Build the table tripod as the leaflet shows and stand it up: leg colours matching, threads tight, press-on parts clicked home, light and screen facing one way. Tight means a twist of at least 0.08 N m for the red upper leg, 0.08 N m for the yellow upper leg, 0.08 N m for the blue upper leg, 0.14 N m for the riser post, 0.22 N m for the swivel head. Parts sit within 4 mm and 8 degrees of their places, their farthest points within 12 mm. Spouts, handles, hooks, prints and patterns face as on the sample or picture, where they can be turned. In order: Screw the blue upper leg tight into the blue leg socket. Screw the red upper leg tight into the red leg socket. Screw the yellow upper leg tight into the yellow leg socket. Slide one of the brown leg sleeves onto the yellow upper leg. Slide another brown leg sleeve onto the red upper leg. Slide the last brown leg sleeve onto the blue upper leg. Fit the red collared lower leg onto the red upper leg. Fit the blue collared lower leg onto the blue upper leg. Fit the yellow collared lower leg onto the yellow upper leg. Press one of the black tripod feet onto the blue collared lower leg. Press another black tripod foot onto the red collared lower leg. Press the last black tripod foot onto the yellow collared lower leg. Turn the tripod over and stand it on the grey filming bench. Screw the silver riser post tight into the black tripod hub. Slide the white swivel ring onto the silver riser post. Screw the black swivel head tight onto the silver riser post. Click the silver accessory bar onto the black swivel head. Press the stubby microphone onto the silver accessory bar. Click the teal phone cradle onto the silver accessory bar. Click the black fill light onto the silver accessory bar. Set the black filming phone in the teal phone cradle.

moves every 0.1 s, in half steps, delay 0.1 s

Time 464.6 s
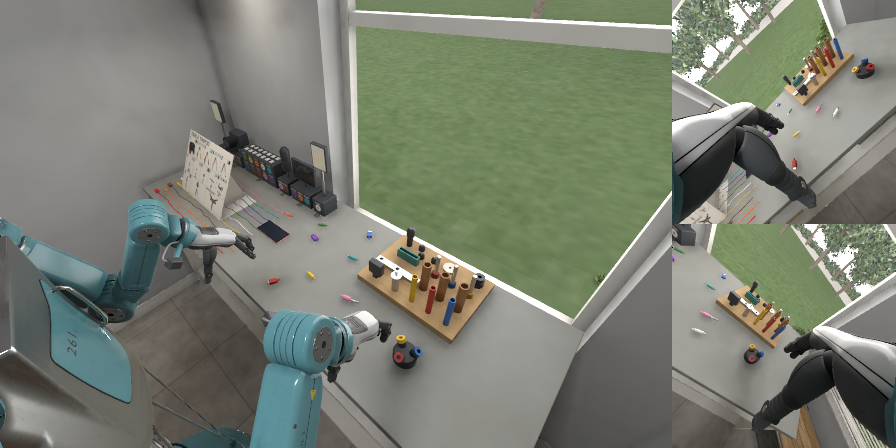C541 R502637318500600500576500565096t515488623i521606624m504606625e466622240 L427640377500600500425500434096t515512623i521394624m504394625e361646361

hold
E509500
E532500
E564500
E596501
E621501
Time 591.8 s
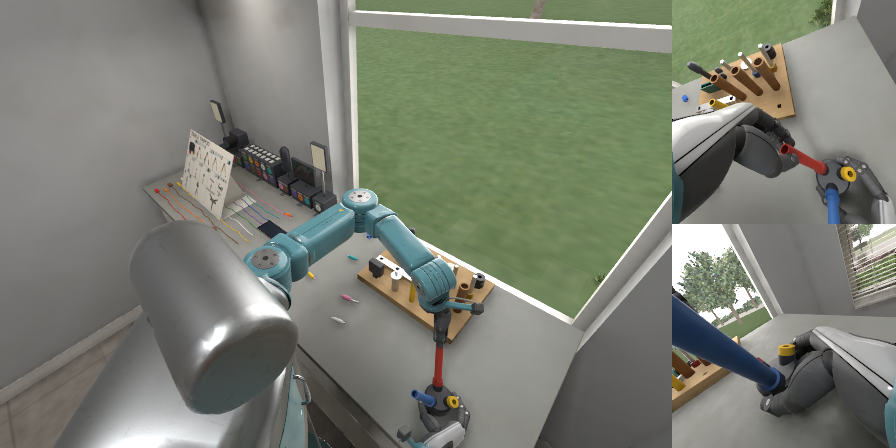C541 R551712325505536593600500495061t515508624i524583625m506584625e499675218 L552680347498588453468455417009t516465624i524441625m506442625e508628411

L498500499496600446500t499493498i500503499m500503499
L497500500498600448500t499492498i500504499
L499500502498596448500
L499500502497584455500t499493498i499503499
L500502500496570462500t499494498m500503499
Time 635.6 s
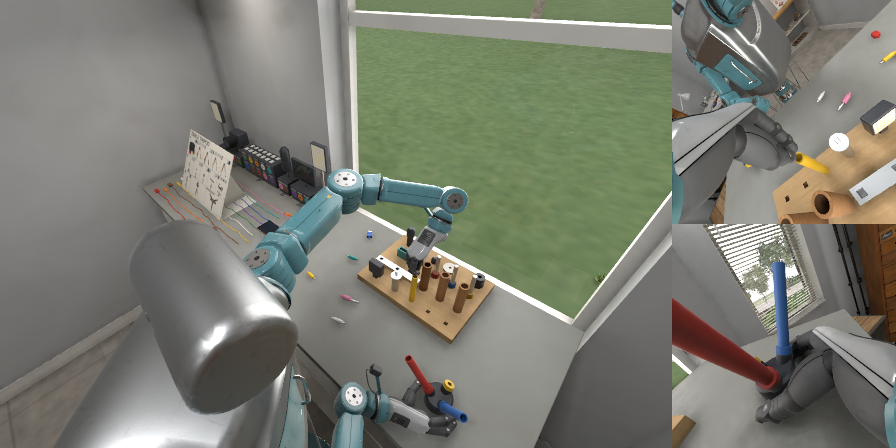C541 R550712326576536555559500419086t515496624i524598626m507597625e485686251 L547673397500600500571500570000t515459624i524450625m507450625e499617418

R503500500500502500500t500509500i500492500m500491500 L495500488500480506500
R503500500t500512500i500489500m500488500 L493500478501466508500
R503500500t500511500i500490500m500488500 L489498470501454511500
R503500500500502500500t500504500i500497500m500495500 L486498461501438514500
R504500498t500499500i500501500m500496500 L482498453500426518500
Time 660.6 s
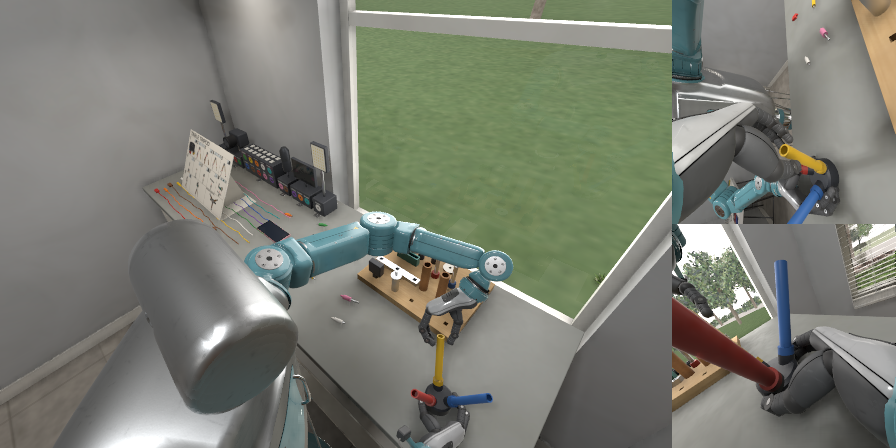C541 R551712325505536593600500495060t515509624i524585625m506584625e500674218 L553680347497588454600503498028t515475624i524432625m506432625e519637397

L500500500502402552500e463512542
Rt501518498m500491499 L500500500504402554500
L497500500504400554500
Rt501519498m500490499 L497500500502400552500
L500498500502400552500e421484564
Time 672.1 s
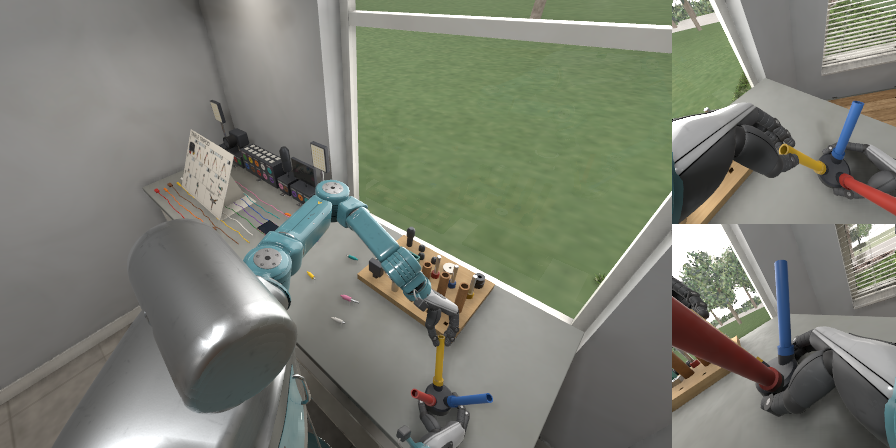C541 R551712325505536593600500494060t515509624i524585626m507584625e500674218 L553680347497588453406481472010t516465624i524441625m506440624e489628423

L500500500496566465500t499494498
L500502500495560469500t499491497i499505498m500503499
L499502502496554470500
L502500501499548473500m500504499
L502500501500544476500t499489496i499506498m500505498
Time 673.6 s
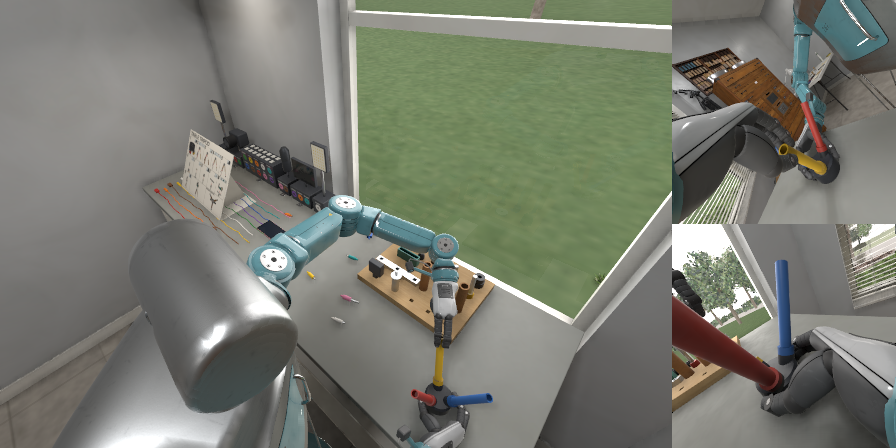C541 R551712325505536593600500494060t515509624i524585626m507584625e500674218 L552680347497588453512547587010t516465623i523441625m506440624e497637418

L500502500499600446500
L501502498499598446500e564492439
L501500498499598446500
L501500498499600446500
L503500500499598446500t499492497i499505498m500504498e532480466
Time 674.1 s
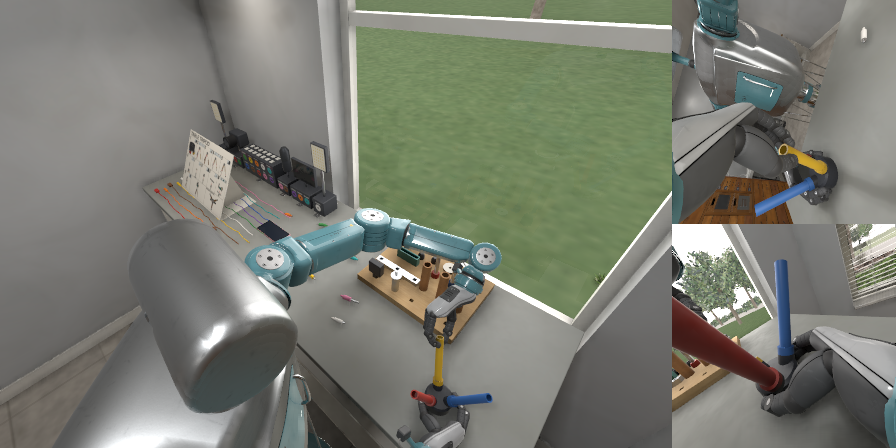C541 R551712325505536593600500495060t515509624i524585626m507584625e500674218 L553680347497588452592522533010t516465623i523441625m506440624e515638402

L503500500499580455500t500497499i500502499m500502499
L500500500502560467500t500501500i500499500m500499500
L500500500502534483500i500498500m500498500
L500500500501512493500t499501500i500498500m500498500
Lt499502500i500498500m500497500
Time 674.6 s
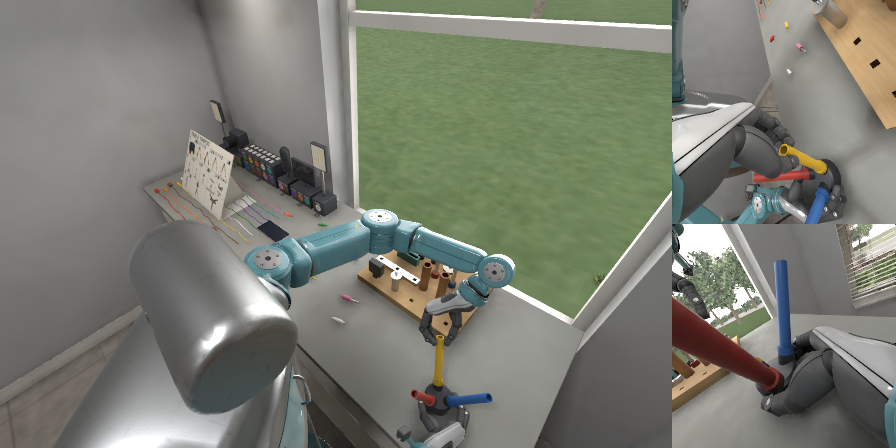C541 R551712325505536593600500495060t515509624i524585626m507584625e500674218 L553680347496588453595488470013t516467624i524439625m506438624e519635397

Lt499505500i500495500m500495500
Lt499507500i500494500m500495500
Lm500496501
Li500497501
L500500500500490506500
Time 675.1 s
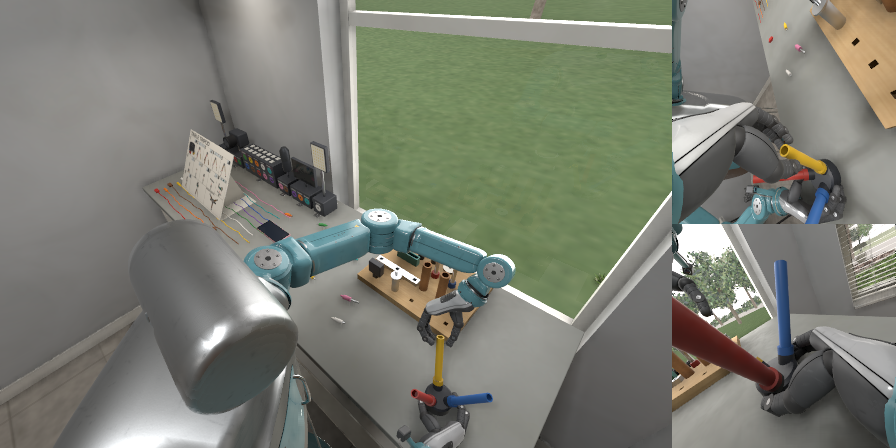C541 R551712325505536593600500495060t515509624i524585626m507584625e501674218 L553680347497588453594487470025t515474624i524433625m507433625e519634397

L500500500501472514500
L500502500501448527500
L499502502503424539500e486510517
L499500502504410548500
L499500502502404549500
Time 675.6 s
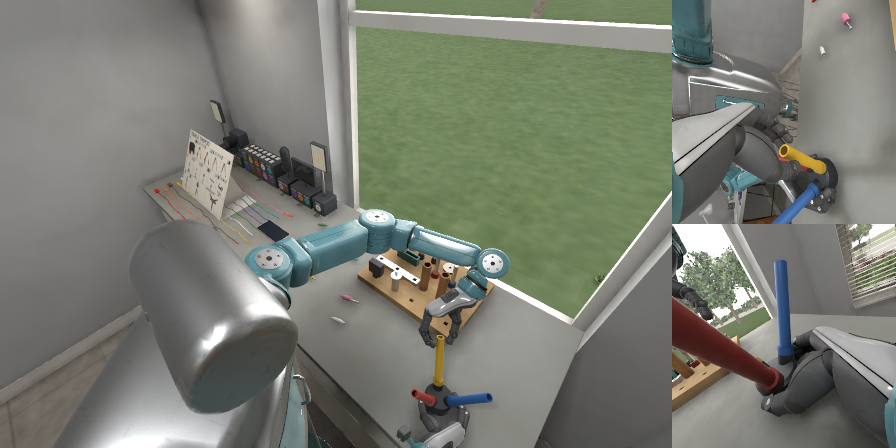C541 R551712325505536593600500495060t515509624i524585626m507584625e500674218 L553680347497589454598511515028t515475624i524432626m507432625e517636399

L500500500501404551500e453512552
L500500500502404552500t500500501
L499500502502404552500
L497498500502404549500
L498498499502404549500e421476558
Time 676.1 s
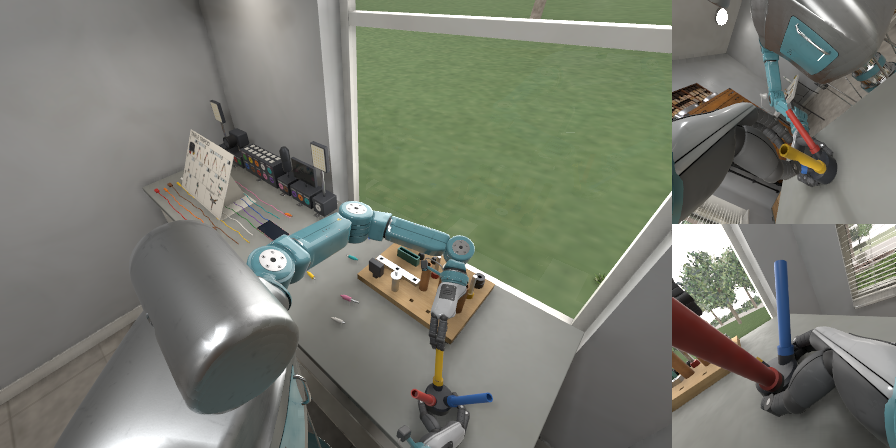C541 R551712325505536593600500495060t515509624i524585626m507584625e501674218 L553680347497589454536544582028t515475625i524432626m507432625e504639412

L498500499504404551500
L498500499504408548500
L498500499502420541500
L498500499501430535500
L498500499502440531500
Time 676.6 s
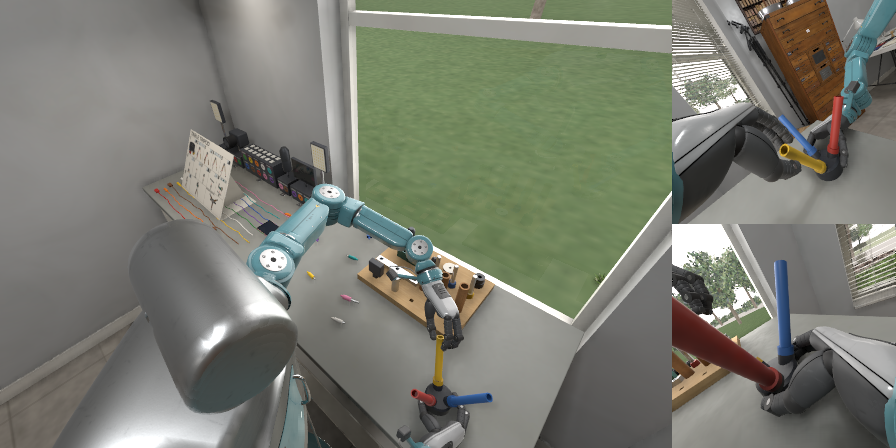C541 R551712325505536593600500495060t515509624i524585626m507584625e500674218 L552680347497589454447537576028t515475625i524432626m507432625e486632424

L498498499501448527500
L498498499500454524500
L498498499500456524500
L500498500500456524500
L501500498502452525500
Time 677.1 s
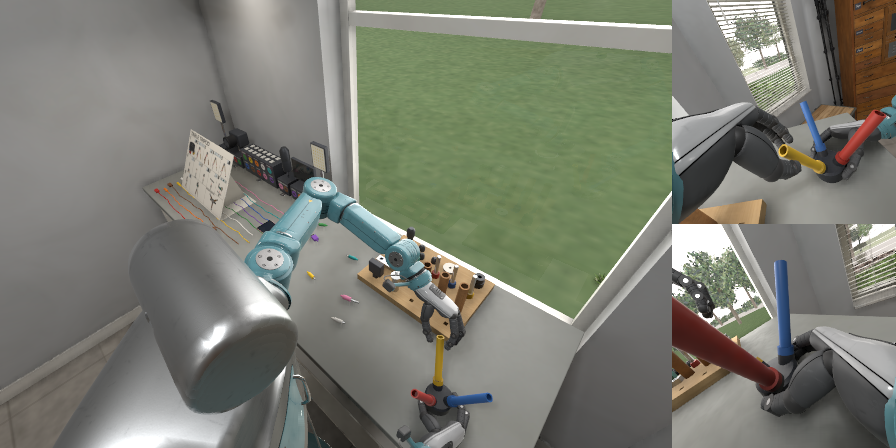C541 R551712325505536593600500495060t515509624i524585626m507584625e500674218 L552680347496588454412519543028t515475625i524432626m507432625e480628427

L501500498502448528500
L503500500502446528500e518496494
L503500500502438531500
L503498500502422541500
L503500500504408548500e574500466
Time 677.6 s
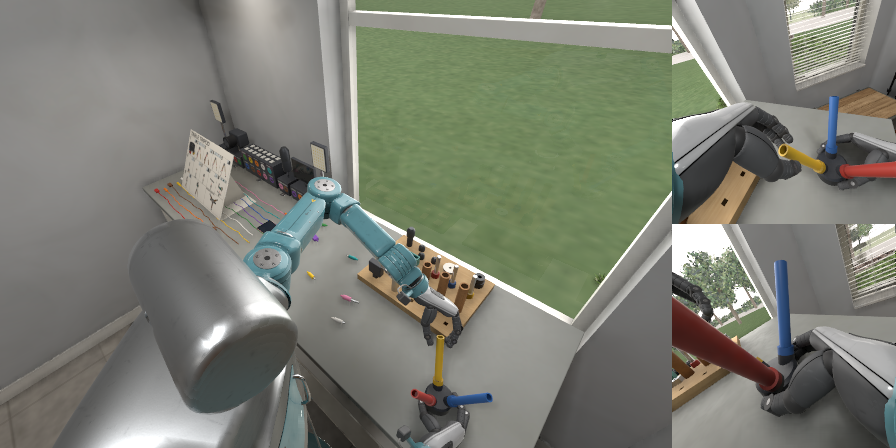C541 R551712325505536593600500495060t515509624i524585626m507584625e500674218 L552680347496588454400496500028t515475625i524432626m507432625e483627426

L503500500504402551500
L501500498504402551500t500494500i500506500m500505500e588492449
L500502500504404554500
L500500500504412548500t500494500i500506500m500505500
L498500499503430539500t501496499i500503499m500502499
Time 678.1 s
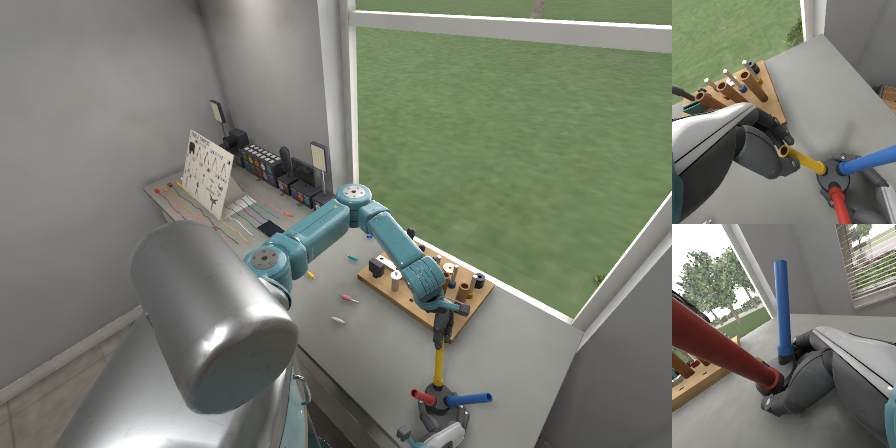C541 R551712325505536593600500495060t515509624i524585626m507584625e501674218 L553680347497588453447459426020t515471625i524436626m507436625e504626414

L498500499502456525500t502486496i499508498m500507498
L500500500501480511500t500498500i500502500m500501500
L500500500t501491498i499505499m500504499
Lt502482494i498509497m499507497
Lt502483494i499508497
L500500500498510496500t501491497i499504499m500503499
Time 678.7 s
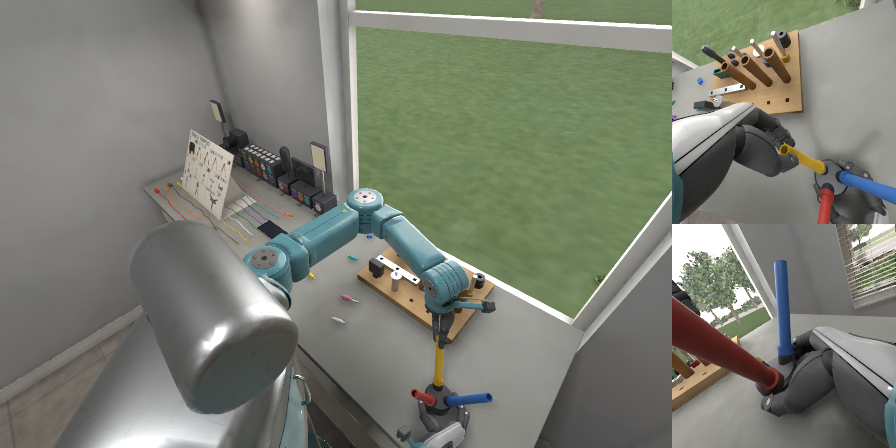C541 R551712325505536593600500495060t515509624i524585626m507584625e501674218 L553680347497588453485453413010t515465624i523441625m506440625e511626408

Rt502520498m500489497 L500500500499528486500t501495498i500503499m500502499
L500502500498552472500t501496498i499502499m500501499e468496528
L500502500497576461500t500497499
L499500502496590452500t500495499
Rt501521498i499490500 L497500500495594448500t500491497i499505498m500503499
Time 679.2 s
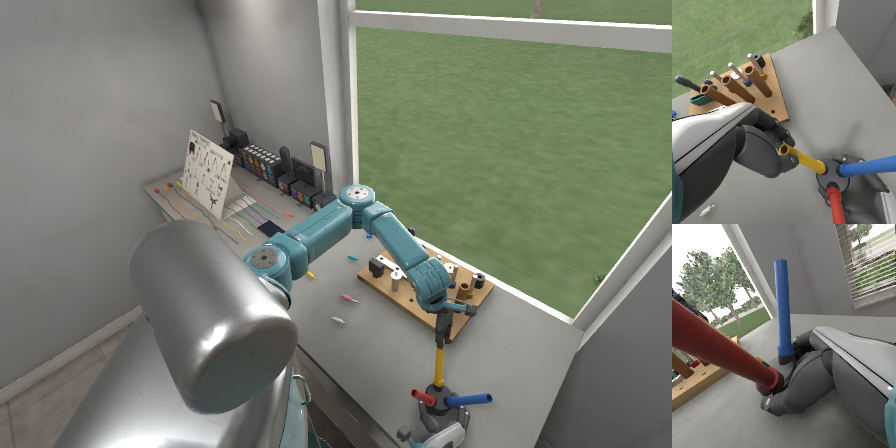C541 R551712325505536593600500495060t515509624i524585626m507583625e500674218 L553680347497588453447458426011t516466624i524440625m506440624e505626414

L497500500495596448500t500485495i499508497m500505498
L497500500495598448500
Rt502524497i499489499m499488498 L499500502496588452500t500485495m500506498
Rt502525497 L499500502497570461500
Rt502526497 L500500500496556470500t500486495
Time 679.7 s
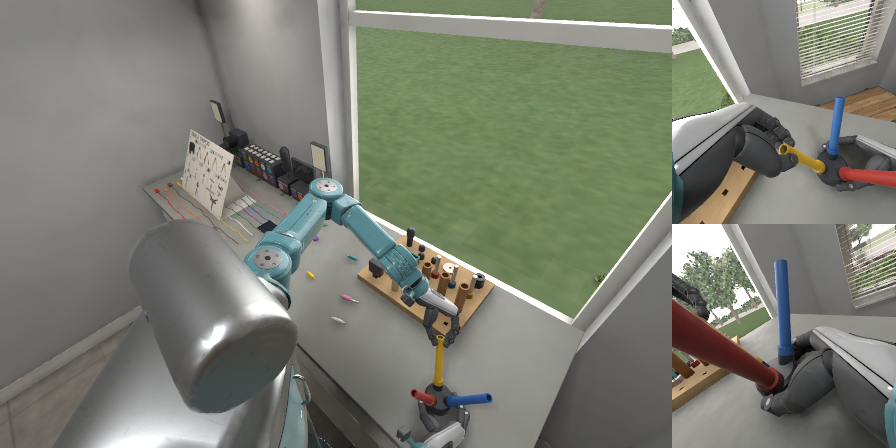C541 R551712325505536593600500495060t515509624i524585626m507583625e500674218 L552680347496588453400495500009t516464623i524441625m506439624e483627426

Rt502524497 L500500500497552473500t500487496
L500502503497548473500t500488496i499507498
Rt501522497i499490499m500489498 L500502503498544475500
L502500501500544476500t500490496i499506498m500505498
Rt501521498i499491500 L501500498500544476500t499491497
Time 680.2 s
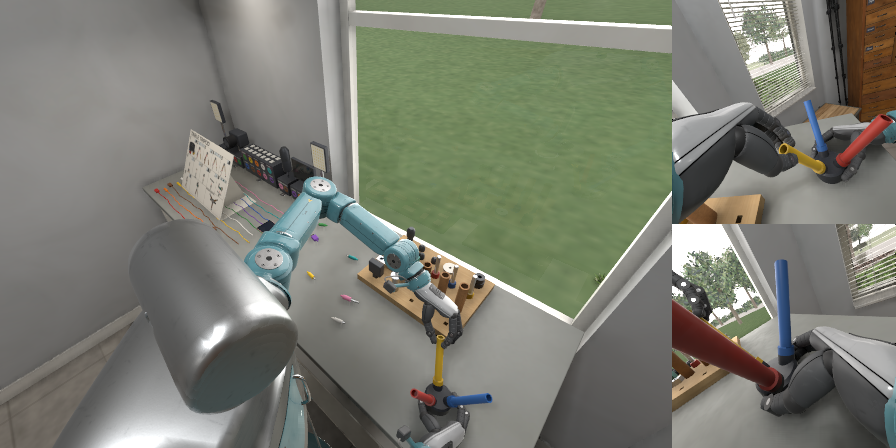C541 R551712325505536593600500495060t515509624i523585625m506583625e500674218 L552680347496588453413521545009t516464624i524441625m506439624e480628427

Rm500490499 L500500500498546475500t499492497i498505498m500504498
Rt501520498 L500500500499556470500i499504499m500504499e522528490
L500500500497568463500
Rt501521498m500489498 L500500500496576459500t500489496i499505498m500505498
L500500500495586454500t499490497
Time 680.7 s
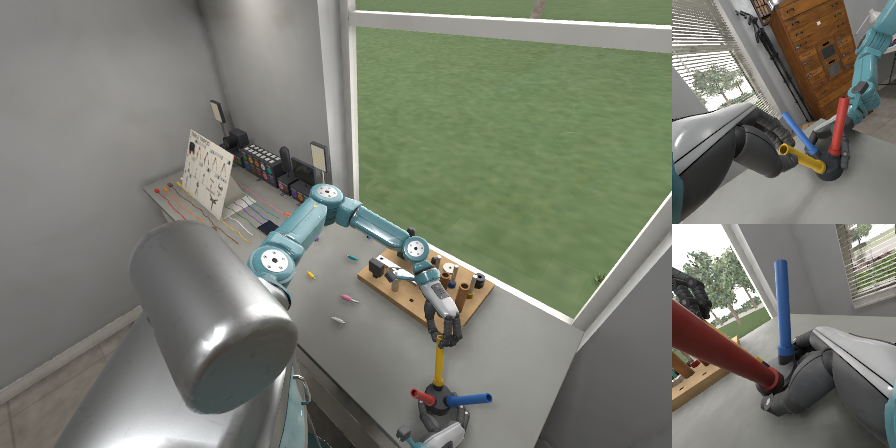C541 R551712325505536593600500494060t515509624i523585626m507583625e501674218 L552680347496588453452540579010t516465623i524441625m506440625e485633424

L500500500496594449500
L500500500498598448500t499489497
L501500498499598449500t500488496i499506498
L501500498499596449500e576502436
L500502500499596446500t500489497i499505499
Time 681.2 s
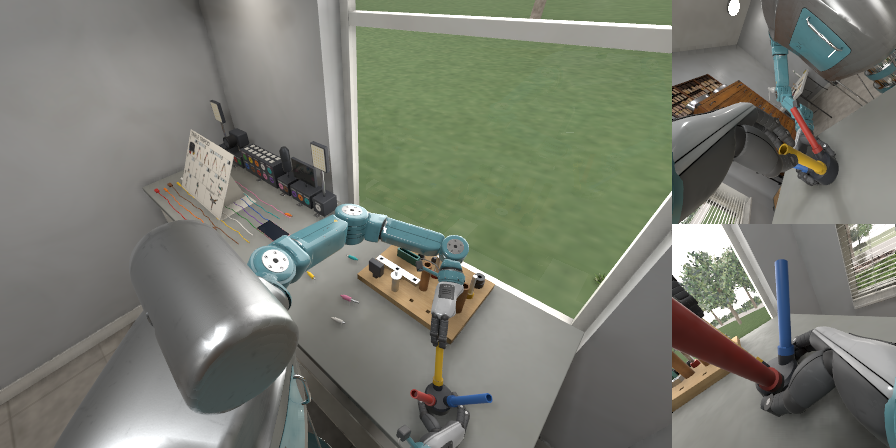C541 R551712325505536593600500495060t515509624i523585626m507583625e501674218 L552680347496588452545544578009t515465624i524441624m506440624e503642412

L500502500499598446500t500490497e558480445
L501500498500598448500
L501500498500596448500t500491497i499504499m500503499
L500500500499588452500t500495498i499502499m500502499
L502500501500570460500t500499500i500501500m500501500e513480488
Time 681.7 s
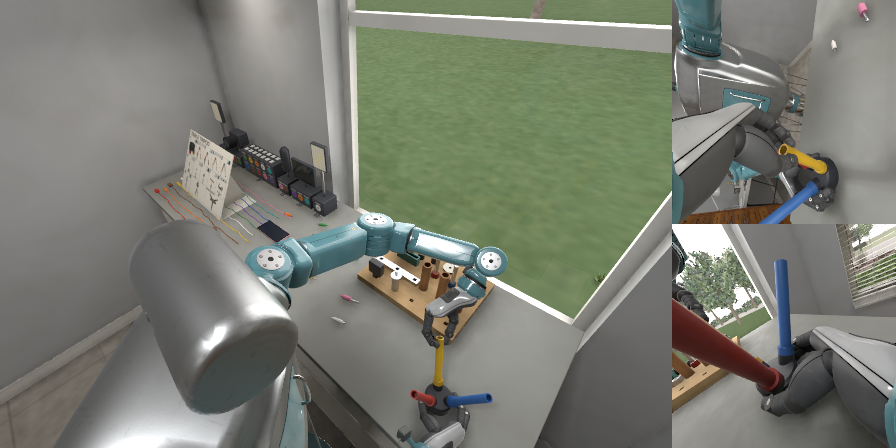C541 R551712325505536593600500495060t514509624i523585626m507583625e500674218 L553680347497588452598512514009t515465624i524441625m506440624e517639398

L502500501501546474500t500501500i500499500m500499500
L500500500502520489500t500501500i500498500m500498500e502486501
Lt499501500i500498500m500497500
Lt499502500i500497500m500497500
L500500500500500500500t499507500i500494500m500494500
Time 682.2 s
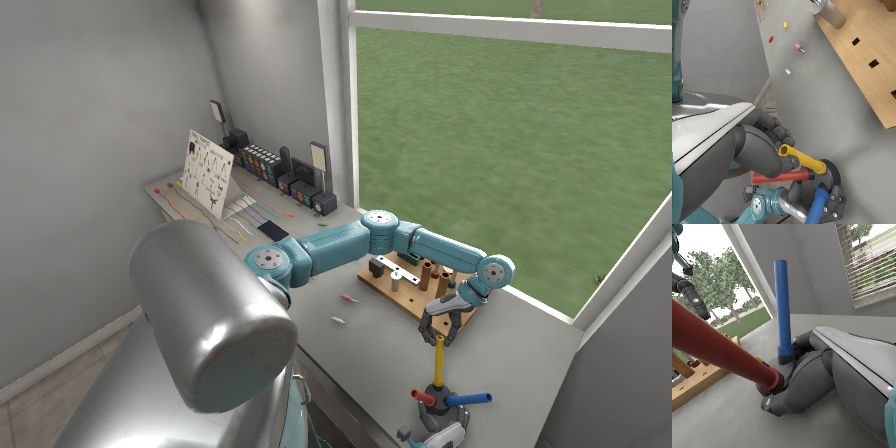C541 R551712325505536593600500495060t515509624i523585626m507583625e500674218 L553680347497588453595488470014t516468624i524439625m506438625e519635397

Lt499508500i500494500
Lt500505500i500495500m500497501
hold
Rt501522497i500490499 L500500500499490504500
L500500500501472514500
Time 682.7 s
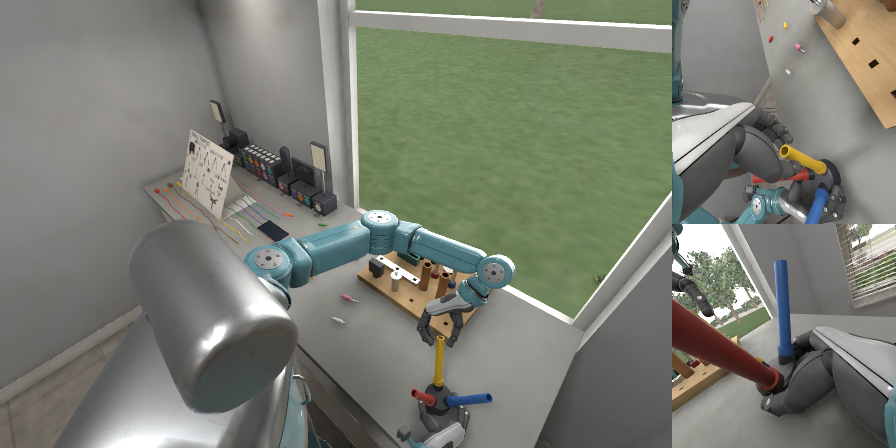C541 R551712325505536593600500495060t515509624i523585626m507583625e500674218 L553680347497588453595488470028t515475624i524432625m506432625e519635397

L502502501503448527500
L500500500503424539500m500499500
Rt501520498i499491499m499490498 L499500502502410547500e474512530
Rt501518499i499492500 L499500502502406549500
Rm499491499 L499500502502404552500
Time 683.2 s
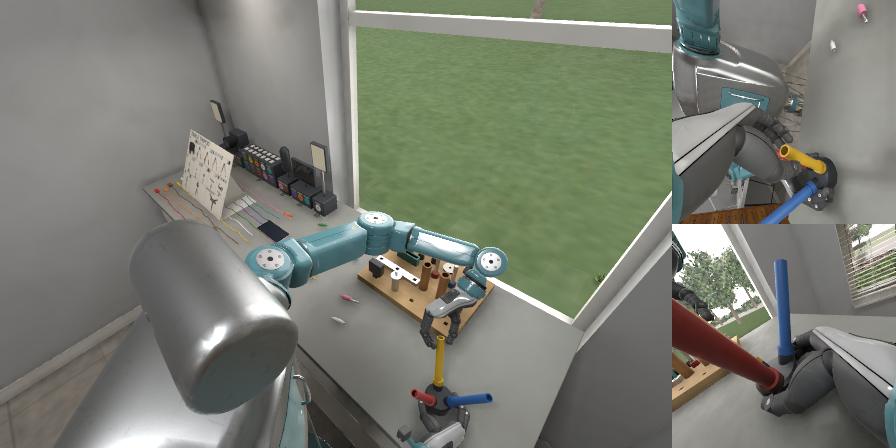C541 R551712325505536593600500495060t515509624i524585625m507583625e500674218 L553680347497589454596515523029t515475624i524432625m506432626e516638400

Rt501517499 L498500499502404552500e443506557
Rt502521498i499491500m500490499 L498500499504404551500
Rt502524497i499489499m500488498 L500500500504404551500
Rt502525497 L499498502502404549500
L497498500502404549500
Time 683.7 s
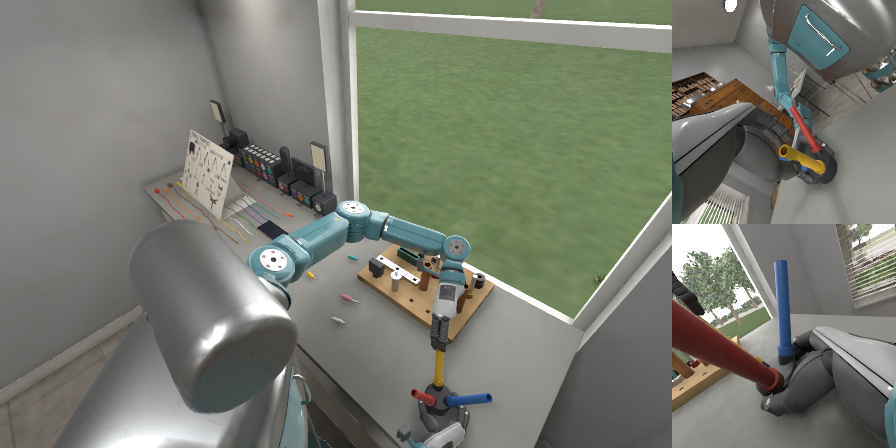C541 R551712325505536593600500495060t515509624i523585626m506583625e500674218 L553680347496589454527545585029t515475624i524432625m506431626e500639415

Rt501524497 L498498499502410547500
Rt501523497m500489498 L498500499503420542500e447462531
L498502499504428538500
Rt501522497i499490499 L498500499501436533500
Ri499491500 L498498499501446527500
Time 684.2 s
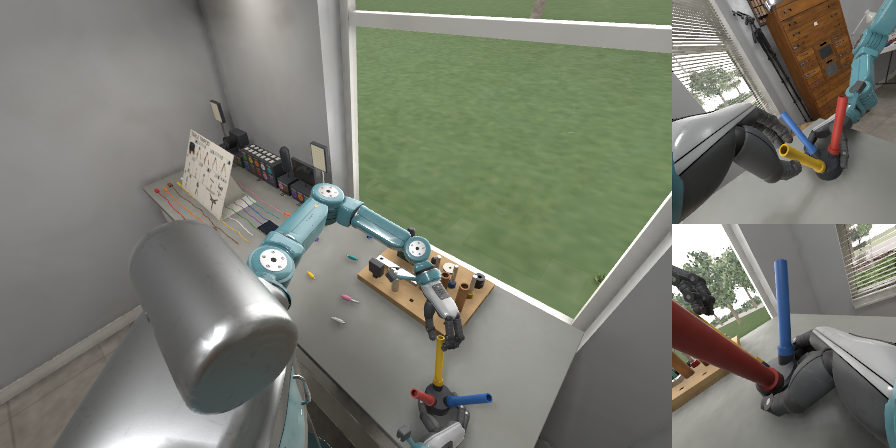C541 R551712325505536593600500495060t515509624i524585625m507583625e501674218 L552680347496589454447537577029t515475624i524432625m506431626e484631425

Rt501521498 L500498500500454524500
Rt501520498m500490499 L501498498500456524500
L501500498502454525500
L500500500502452525500
Rt501521498 L501500498501448527500
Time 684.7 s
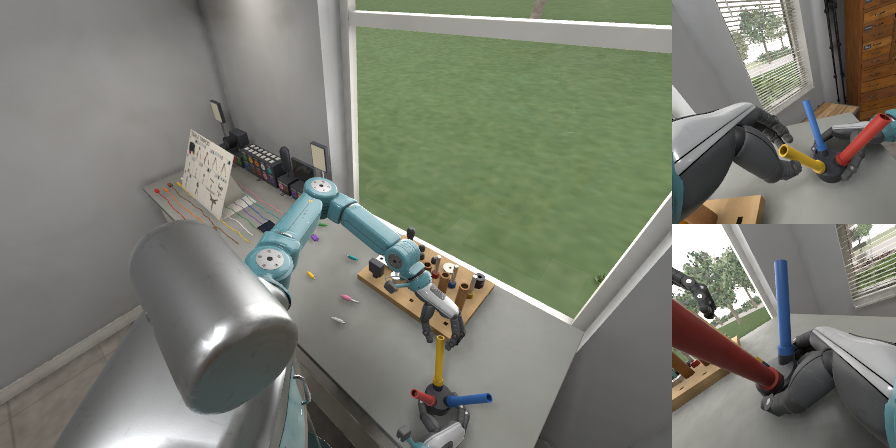C541 R551712325505536593600500495060t515509624i523585626m507584625e501674218 L552680347495589454409516539029t515475624i524432625m506431626e480628427

L503500500502446528500
L503500500503436534500e535494488
L503498500503418542500m500501500
L503498500504406548500t500495500i500504500m500506500
L500500500504402551500
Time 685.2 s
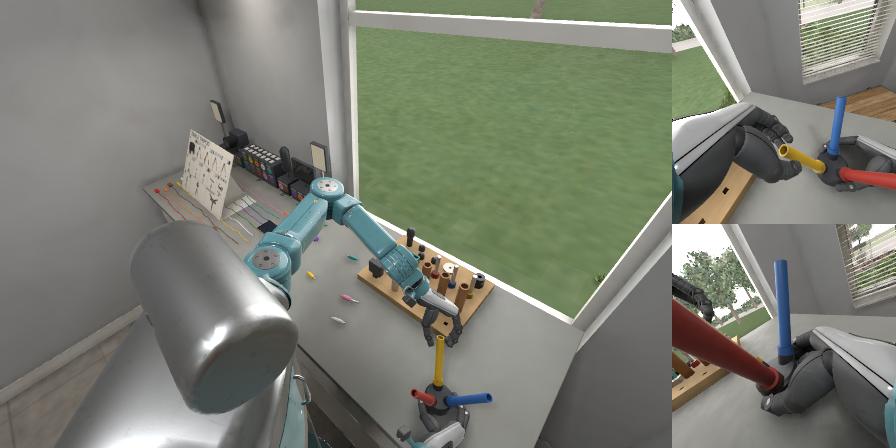C541 R551712325505536593600500495060t515509624i523585626m507584625e501674218 L552680347496588453401490491029t515475624i524432625m506431626e487627424

L500500500503416545500t500495500i500504500m500506500
L501500498503436537500t500496500i500504500m500504500
L498502499502460523500t500496500i500504500
L498500499502482510500t500496499i500502500m500503499
Lt501486495i499506498m500508496
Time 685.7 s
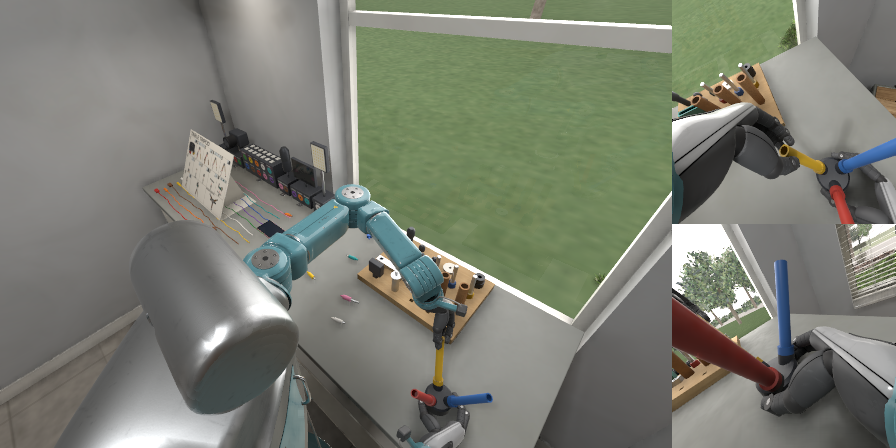C541 R551712325505536593600500495060t515509624i523585626m507584625e501674218 L553680347497588453445459428015t515468624i524438625m506439626e504627414

Li499505498
Lt500495498i499501499m500504498
L500500500498514493500t501492498i499503499m499506498
L500500500499532483500t501488496i499505498m499508497
L499500502496556470500t501485495i499506498
